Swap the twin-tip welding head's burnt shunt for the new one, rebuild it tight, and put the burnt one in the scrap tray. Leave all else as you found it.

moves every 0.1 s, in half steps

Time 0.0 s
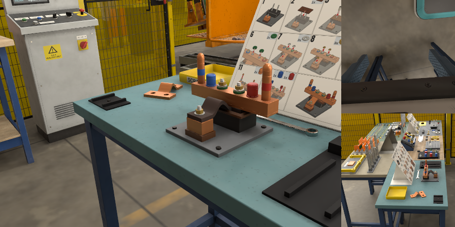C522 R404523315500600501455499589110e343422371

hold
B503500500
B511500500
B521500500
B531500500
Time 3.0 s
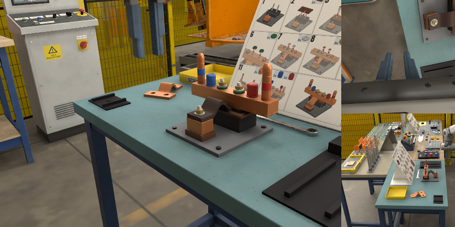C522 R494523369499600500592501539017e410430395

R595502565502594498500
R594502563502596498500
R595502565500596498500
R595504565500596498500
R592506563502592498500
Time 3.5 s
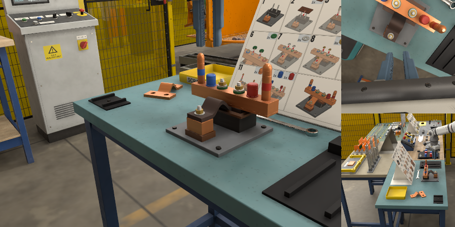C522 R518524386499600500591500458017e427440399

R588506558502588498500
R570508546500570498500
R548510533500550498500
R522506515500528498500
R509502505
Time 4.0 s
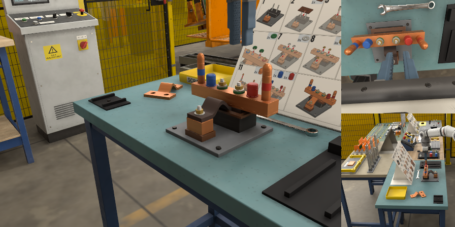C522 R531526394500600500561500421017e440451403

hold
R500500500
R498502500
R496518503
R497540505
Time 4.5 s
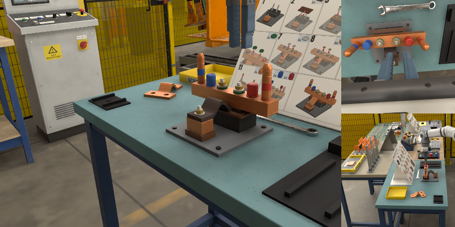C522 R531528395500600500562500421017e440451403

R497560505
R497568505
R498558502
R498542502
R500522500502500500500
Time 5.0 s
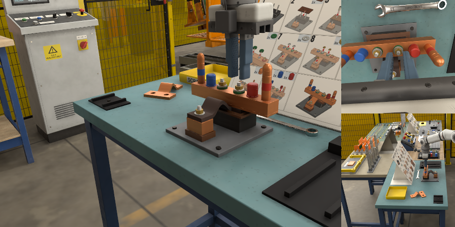C522 R531542396500600500562500421017e442454403

hold
hold
hold
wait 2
R500508500
R500516500
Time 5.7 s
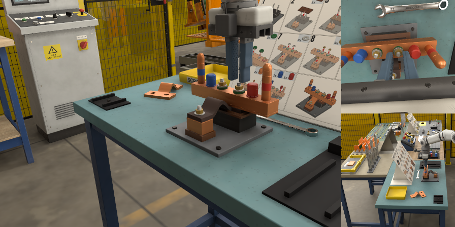C522 R531544396500600500562500421017e443454403

R500522500
R500520500500500500483
R500512500
hold
hold
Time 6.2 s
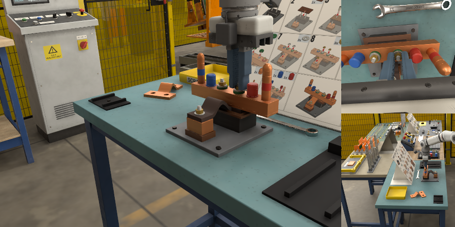C522 R531547395500600500562500421012e444456403

R500502500500492500500
R500502500498452500500
R500502500498410502500
R500502500498386502500
R500502500500382500500
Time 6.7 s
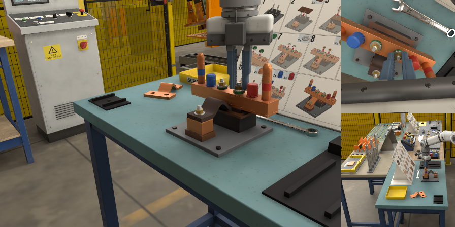C522 R531547395500600500596500472012e444456403

R500502500500380500500
R500502500500380500500
R498502500500380502500
R498502500498380502500
R498500500498380502500
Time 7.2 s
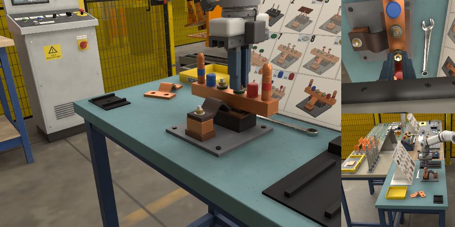C522 R531547395500600500572500570012e444456403

R498500500498382500500
R498500500500382502500
R498500500498382502500
R498500500498380502500
R498500500500380500500
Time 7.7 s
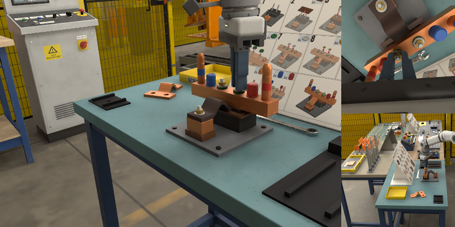C522 R531547395500600500475500597012e444456403

R498500500500382500500
R498500500498382500500
R498500500498382500500
R498500500498380502500
R498500500498380502500
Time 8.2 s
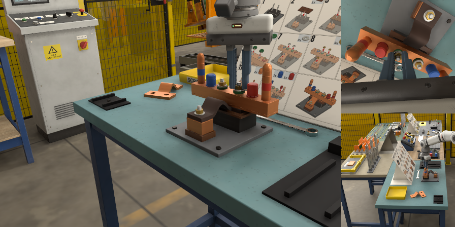C522 R531547395500600500404500527012e444456403

R500500500498382502500
R500500500500382500500
R500500500500382500500
R500500500500380500500
R500500500500388500510
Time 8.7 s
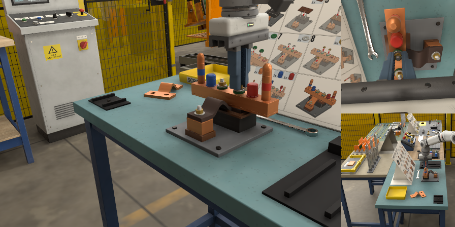C522 R531547395500600500429500430012e444456403

R500500500500428500505
R500500500500472500500
hold
hold
R500500500500500500500
R500500500500508500500
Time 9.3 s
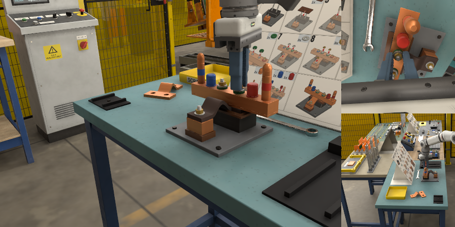C522 R531547396500600500446500416017e444456403

R498500500500548500500
R498500500500594500500
R500498500500618500500
R500500500500622500500
R500500500500624500500
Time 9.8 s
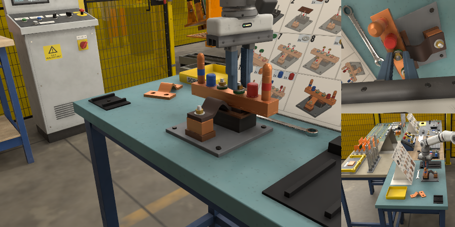C522 R531547396500600500403500476017e444456403

R500500500500624500500
R500498500500624500500
R500500498500622498500
R500500498500622498500
R500500500502624500500
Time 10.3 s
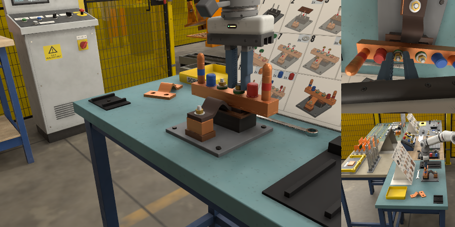C522 R531547395500600500434500575017e444456403

R500500500502624500500
R500500500500624500500
R498498500500624500500
R500498500500624500500
R500500500500622498500
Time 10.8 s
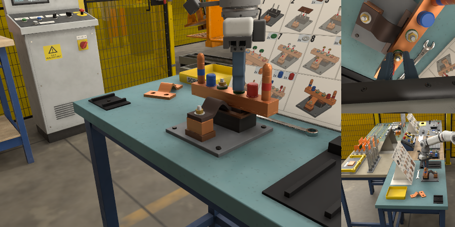C522 R531547395500600500537500593017e444456403

R500500500500622498500
R498500500502624500500
R500498500502624500500
R500500498500624500500
R500500500500622498500
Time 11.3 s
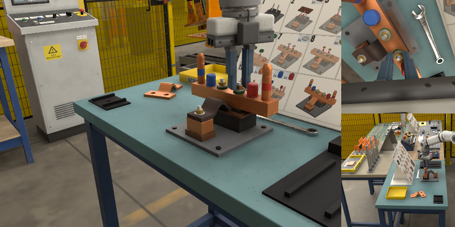C522 R531547395499600500599501511017e444456403

R500500500500622498500
R500498500502624498500
R500500500502624500500
R500500500500616500483
R500500500500574500500
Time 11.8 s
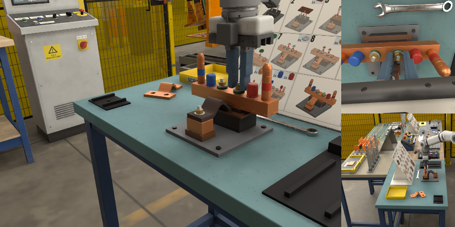C522 R531547395500600500557500418017e444456403

R500498502500530500500
hold
R498498500
hold
hold
R498498500500452500500
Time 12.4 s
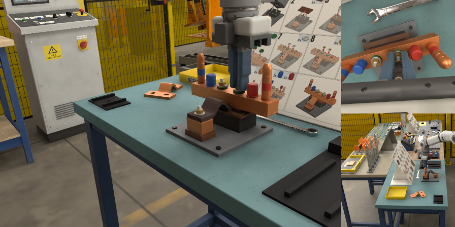C522 R531547395500600500545500411012e444456403

R498498500500406500500
R498498500500382500500
R498498500500380500500
R498498500498380500500
R498498500498380500500
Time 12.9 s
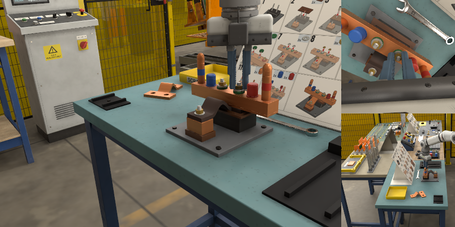C522 R531547396500600500599500485012e443456403

R500498500498380502500
R500498500500380502500
R500498500500380502500
R500498500500380500500
R500498500500380500500
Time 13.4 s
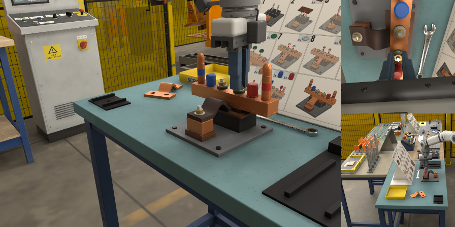C522 R531547396500600500569500572012e444456403

R500498500498380500500
R500498500498380500500
R500498500498380500500
R500498500500380500500
R500498500500380500500
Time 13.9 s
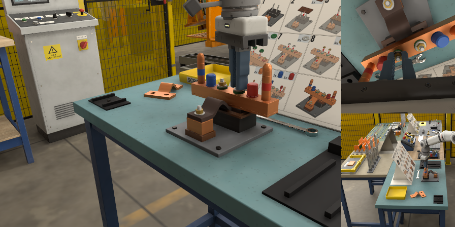C522 R531547395500600500471500596012e444456403

R500498500498380500500
R500498500498380500500
R500498500498380500500
R500498500500380500500
R500498500500380500500
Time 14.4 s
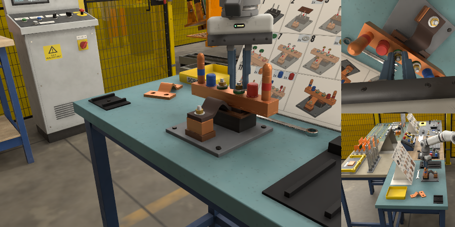C522 R531547395500600500401500511012e444456403

R500498500498380500500
R498498500498380500500
R498498500498380500500
R498498500500380502500
R498498500500388502510
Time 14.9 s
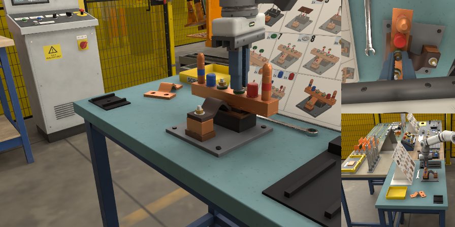C522 R531547395500600500442500418012e444456403

R498498500500426500505
R498498500500470500500
R500500500
R500500500500508500500
R500500500500550500500
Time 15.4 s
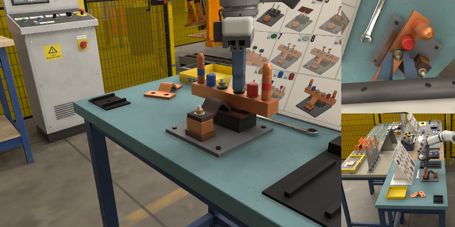C522 R531546395500600500471500404017e443456403

R500500500500594500500
R500500500500618500500
R500500500500622500500
R500498500500624500500
R500500500500624500500
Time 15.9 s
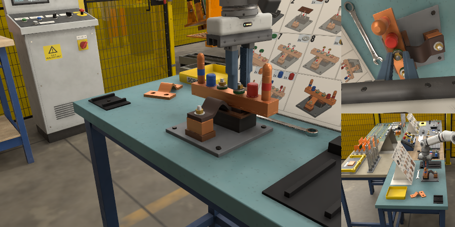C522 R531546396500600500405500470017e444456403

R500500500500624500500
R498500500500622498500
R500498498500622498500
R500498500502624500500
R500500500502624500500
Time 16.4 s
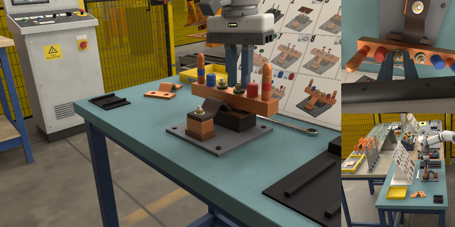C522 R531546396500600500429500571017e444456403

R500500500500624500500
R500500500500624500500
R500500500500624500500
R500500498502622500500
R498498500502622498500
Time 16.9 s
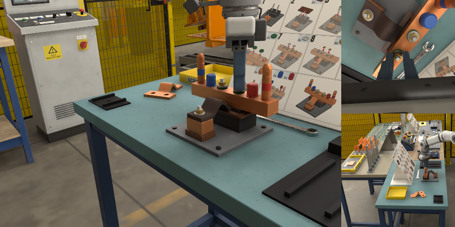C522 R531546395500600500530500595017e444456403

R498498500500624498500
R500500500500624500500
R500500500500624500500
R500500498502624500500
R500498500502622498500
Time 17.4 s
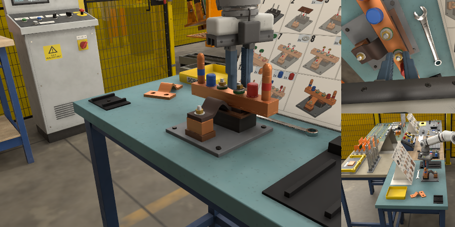C522 R531546395500600500599500517017e444456403

R500500500500622500500
R500500500500624500500
R500500500500616500483
R500498500500574498500
R500500500500530500500
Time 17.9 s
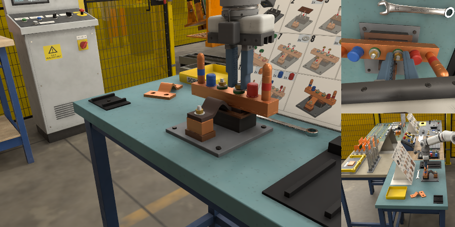C522 R531546395500600500570500429017e444456403

hold
hold
hold
hold
hold
R500500500500452500500
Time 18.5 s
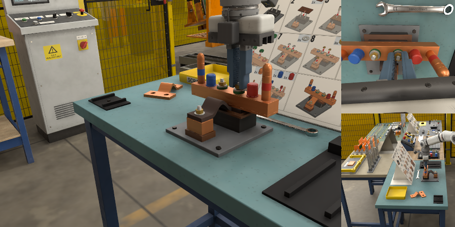C522 R531546395499600500570500429012e444456403

R500500500500404500500
R500500500500378500500
R500500500500376500500
R500500500500376500500
R500500500500378500500
